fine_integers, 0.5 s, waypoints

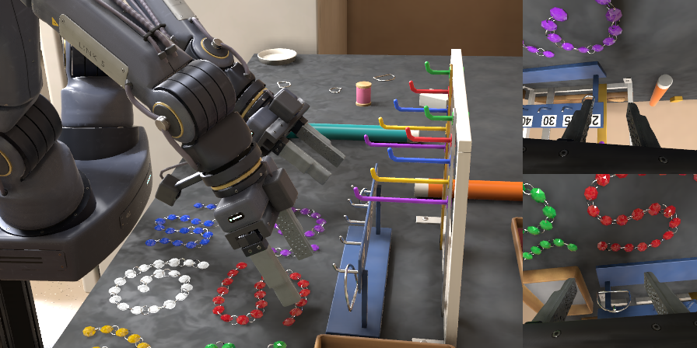R 497 -478 921, 45 -4 -89, 10 100 0, 84. L 526 -235 937, 78 -25 -57, 35 93 8, 42. Camera 564 -1212 1395, -12 89 -43, 99 11 -5
49664,-47847,92076,1319,26674,-272,8381,52566,-23525,93657,4336,21336,-1225,4186

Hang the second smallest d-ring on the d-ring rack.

47774,-52578,96928,1314,26661,-309,10961,51959,-8530,93477,8853,22610,620,4186
